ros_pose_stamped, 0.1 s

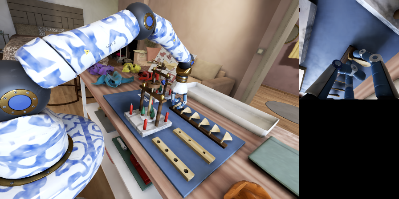R 653 114 42, 0 0 -100, 100 4 0, 30, tips 0 28 102, 18 10 146, -18 10 146. Base. Camera 129 -324 408, 54 70 -47, 82 -55 14
pose: {position: {x: 0.6531, y: 0.1141, z: 0.0416}, orientation: {x: -0.692, y: -0.722, z: 0.000, w: 0.000}}
gripper: {position: 0.0304}
thumb: {thumb_x: 0.0000, thumb_y: 0.0282, thumb_z: 0.1023}
index: {index_x: 0.0179, index_y: 0.0101, index_z: 0.1462}
middle: {middle_x: -0.0181, middle_y: 0.0105, middle_z: 0.1462}
base: {forward: 0.0000, left: 0.0000, turn_left: 0.000}

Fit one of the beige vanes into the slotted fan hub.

pose: {position: {x: 0.6531, y: 0.1140, z: 0.0419}, orientation: {x: -0.692, y: -0.722, z: 0.000, w: 0.000}}
gripper: {position: 0.0259}
index: {index_x: 0.0119, index_y: 0.0071, index_z: 0.1472}
middle: {middle_x: -0.0131, middle_y: 0.0074, middle_z: 0.1471}
